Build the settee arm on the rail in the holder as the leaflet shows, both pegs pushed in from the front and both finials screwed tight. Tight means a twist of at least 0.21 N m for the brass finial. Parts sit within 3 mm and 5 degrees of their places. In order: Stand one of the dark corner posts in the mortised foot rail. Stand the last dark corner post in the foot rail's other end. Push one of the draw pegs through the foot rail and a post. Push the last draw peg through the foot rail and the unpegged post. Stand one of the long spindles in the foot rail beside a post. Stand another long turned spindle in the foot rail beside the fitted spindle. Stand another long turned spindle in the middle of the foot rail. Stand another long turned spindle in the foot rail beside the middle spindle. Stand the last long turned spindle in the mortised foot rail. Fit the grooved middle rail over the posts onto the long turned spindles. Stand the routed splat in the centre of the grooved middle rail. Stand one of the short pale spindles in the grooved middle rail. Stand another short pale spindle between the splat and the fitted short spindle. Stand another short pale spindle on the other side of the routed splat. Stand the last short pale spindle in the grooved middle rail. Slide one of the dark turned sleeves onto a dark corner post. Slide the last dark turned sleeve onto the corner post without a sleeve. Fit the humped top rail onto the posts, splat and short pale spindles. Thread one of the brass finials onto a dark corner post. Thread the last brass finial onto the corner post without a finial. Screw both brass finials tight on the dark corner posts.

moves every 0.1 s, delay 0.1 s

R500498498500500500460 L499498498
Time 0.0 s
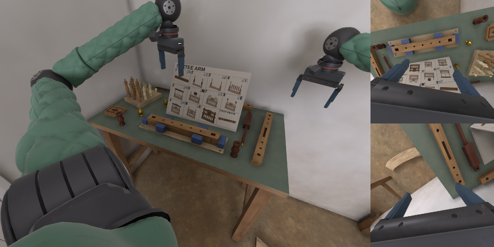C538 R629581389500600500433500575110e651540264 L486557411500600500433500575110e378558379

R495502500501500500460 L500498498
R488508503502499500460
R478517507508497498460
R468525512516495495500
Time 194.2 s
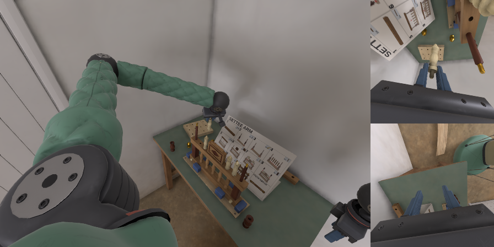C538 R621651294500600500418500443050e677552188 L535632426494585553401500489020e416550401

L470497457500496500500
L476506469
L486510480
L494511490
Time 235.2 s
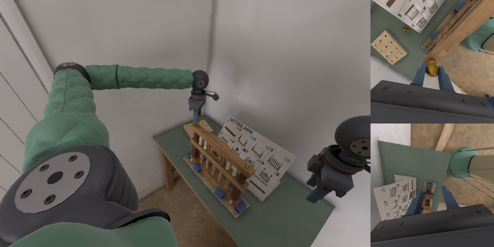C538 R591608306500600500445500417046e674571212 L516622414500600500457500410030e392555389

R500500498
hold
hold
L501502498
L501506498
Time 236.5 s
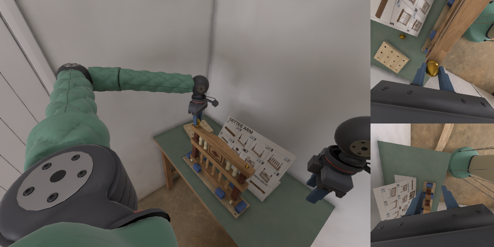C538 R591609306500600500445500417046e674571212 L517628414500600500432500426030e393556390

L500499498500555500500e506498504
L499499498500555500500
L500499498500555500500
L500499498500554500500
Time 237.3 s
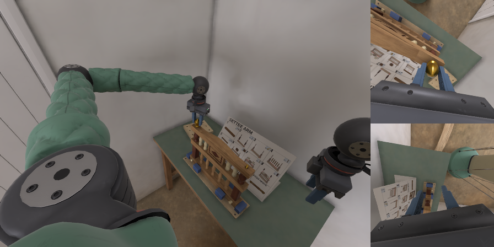C538 R591610306500600500445500417046e674572212 L517629414500600500427500568030e393557390

L500499499500555500500
L500499499500555500500
L499499498500554500500
R500499498 L499499498500554500500
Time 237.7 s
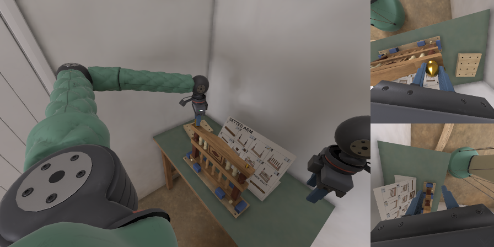C538 R591609306500600500445500417046e674571212 L517628414500600500496500600030e393556390

L499499498500555500500e507498504
L500499498500554500500
L500499498500554500500
L499499498500554501500
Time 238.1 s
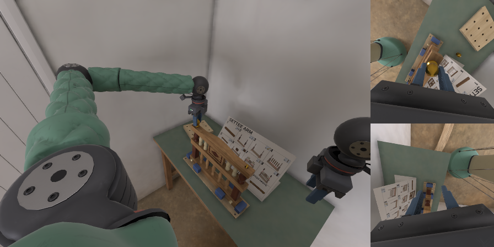C538 R591610306500600500445500417046e674572212 L517629414500600500568499573030e393556390

L499499499500554501500
L499499499500553500500
Re500502502 L499499498500554500500e507498504
L499499498500554500500
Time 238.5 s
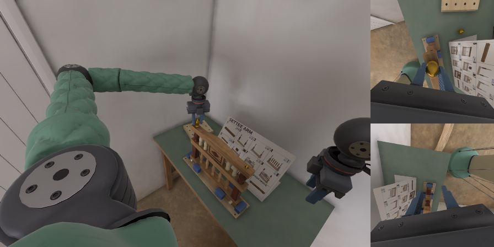C538 R591610306500600500445500417046e674572212 L517629414501600500600499504030e393557390

L500499499500555501500
L500499499500555500500
L500499498500554500500
L499499498500550500500
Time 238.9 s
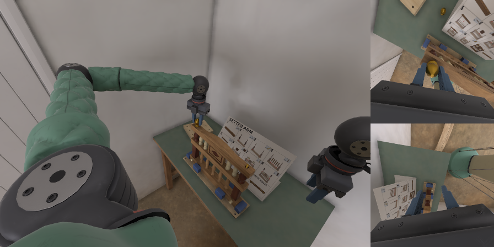C538 R591609306500600500445500417046e674571212 L517628414500600500573500432030e393556390

L499499498500532500500
Re499502503 Le507497504
L500498498500502500500
hold
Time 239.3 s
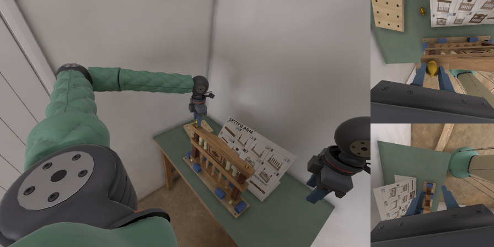C538 R591609306500600500445500417046e674571212 L517628414500600500533500406030e393555390

hold
L500499498500500500514
hold
hold
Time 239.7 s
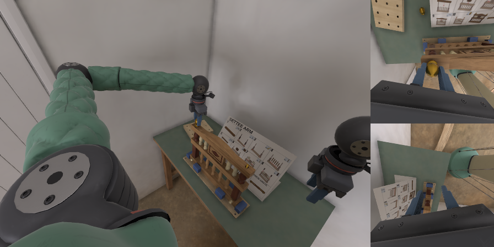C538 R591609306500600500445500417046e674571212 L517628414500600500533500405040e393555390

hold
L500497499
L500493499
L500487498
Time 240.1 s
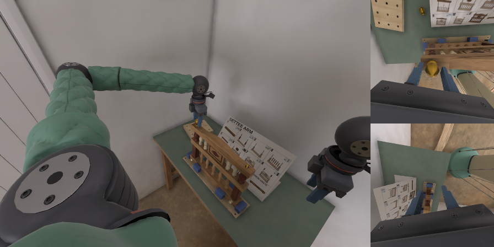C538 R591609306500600500445500417046e674571212 L517628414500600500533500405044e393555390

L500479498
L501473500500499500500
L507472507500495500500
L513477515499490500500
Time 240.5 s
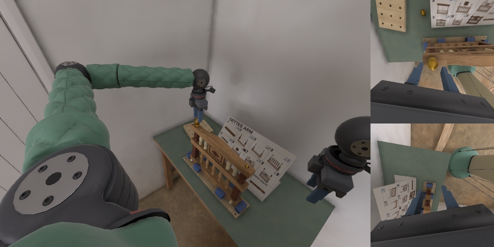C538 R591609306500600500445500417046e674571212 L518618415501600500536500407044e394554391

L517501520497482499500
L519528521496475499504
L518542520496472500500e529505514
L517543520496471500500e530505514
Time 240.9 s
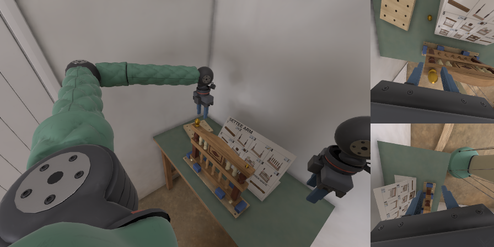C538 R591609306500600500445500417046e674571212 L524624423502600495559495420048e400554394

L517543520496470500500e531507514
L517543519496471500500e533510514
L517543519496471501500e536513514
L517542519496471501500e536513513
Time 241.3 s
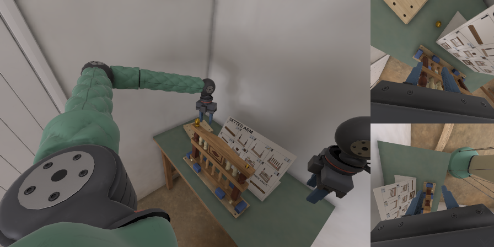C538 R591609306500600500445500417046e674571212 L533645433504599489590491457048e414558400

L517543519495471501500e539513513
L517542520495472502500e538516511
L517542520495472503500e540520510
L517543519495471503500e542521509
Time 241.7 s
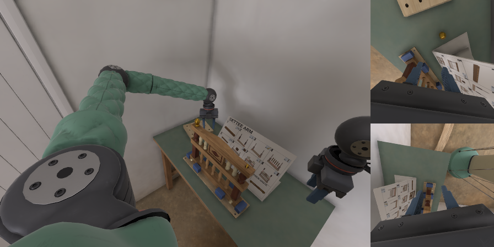C538 R591609306500600500445500417046e674571212 L539661441507598484599492493048e423561403

L517542519495472503500e544522508
L517542520495473503500e547525507
L517541519496479503500e547527504
L515537516498486502500e543527502
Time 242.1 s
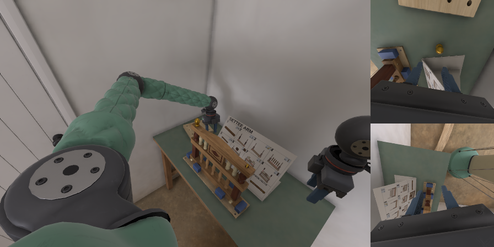C538 R591608306500600500445500417046e673570212 L546680450509597479594498533048e438569406

L509528509499493501500e535522501
L502519503
L500507500
hold
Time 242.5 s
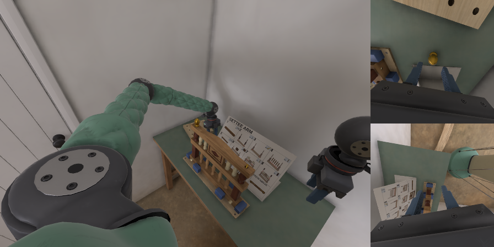C538 R591609306500600500445500417046e673571212 L549692454510597477591501541048e448577406

hold
hold
L501506497501500500500
L503515495
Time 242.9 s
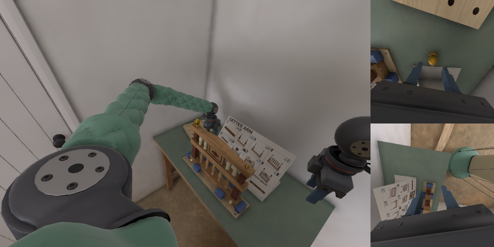C538 R591609306500600500445500417046e673571212 L550693454510597478591500541048e449578406

L503523493
L503526493
L502522494
L501513495
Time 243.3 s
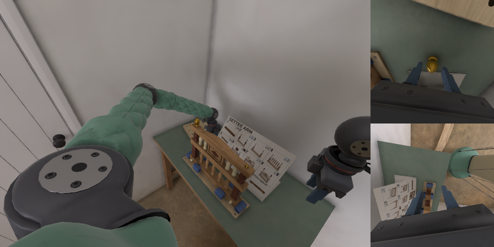C538 R591609306500600500445500417046e673571212 L551703451510597478591500541048e452583405

L501505497e515507499
L500500498
hold
L499498498500499500460
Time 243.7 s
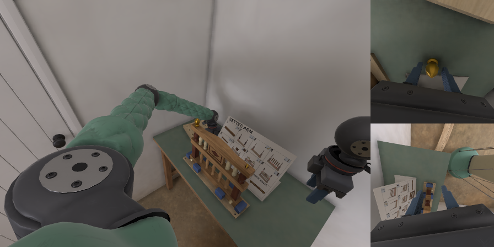C538 R591609306500600500445500417046e673571212 L552705451510597478591500541048e454583405

L500498499500499500460
L499498499500500500460
L500498499500500500465
L499497498
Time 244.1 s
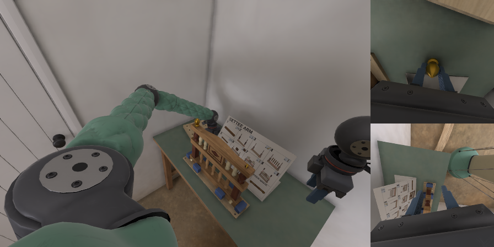C538 R591609306500600500445500417046e673571212 L551705451510597478591500542030e453584405

L500492498
L500486499
L500479499
L499472497
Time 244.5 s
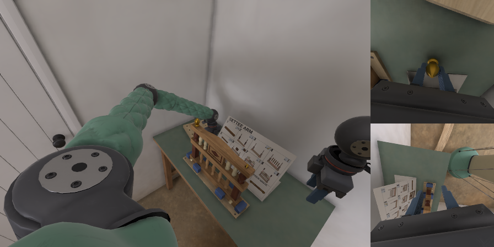C538 R591609306500600500445500417046e673571212 L551701451510597478591500542030e451582405

L496463494501501500500e496486503
L493455490500503500500e489481502
L492449487500505500500e485480501
L490445485501508500500e482480500
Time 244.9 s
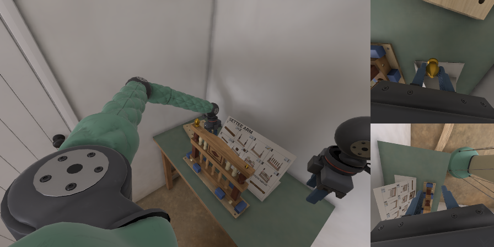C538 R591609306500600500445500417046e673571212 L549684448510597479592499539030e442572406

L489444484501511500500e482480499
L488445483501513501500e485482499
L488444483501515501500e485482498
L488444483501516501500e487483498
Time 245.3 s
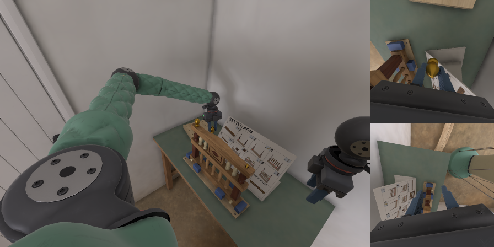C538 R591609306500600500445500417046e673571212 L545664442506598480597499524030e434565405

L488443483501516501500e486483497
L488445483501515501500e490486498
L489444483501516500500e490487497
L489445482501516501500e491487497
